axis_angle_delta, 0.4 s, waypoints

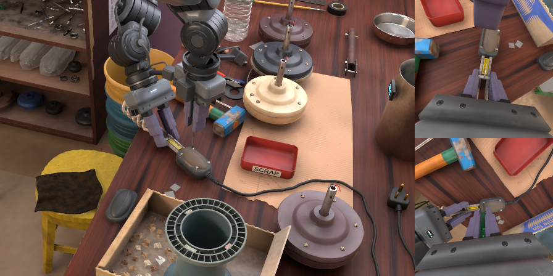R 495 75 106, 0 0 -100, 84 -55 0, 13. L 432 100 21, 53 -36 -77, -56 -83 0, 25. Camera 642 -720 782, -11 74 -66, 97 23 9

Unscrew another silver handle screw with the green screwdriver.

right position: 0.1 0.0 -0.2; rotation: 0.00 -0.01 1.00 50.8; gripper: 0.0
left position: 0.1 0.0 -0.1; rotation: -0.08 0.57 0.82 0.5; gripper: 0.0
